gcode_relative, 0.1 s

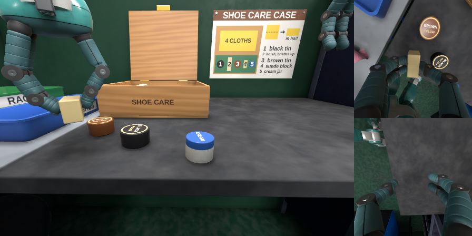R 435 -293 180, 0 -1 -100, 100 -1 0, 63, tips 0 -41 145, 12 40 147, -12 40 147. L 394 158 85, 1 0 -100, 53 -85 1, 19, tips 0 19 145, 12 -17 146, -12 -17 146. Base. Head 0 17. Camera 182 0 123, 96 0 -29, 0 -100 0

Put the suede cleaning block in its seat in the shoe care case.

T1 G91 G1 X0.0 Y0.0 Z0.0 A0.0 B0.0 C0.0 S63.7
T2 G91 G1 X9.4 Y-6.1 Z9.8 A-0.1 B-0.5 C-1.5 S4.2
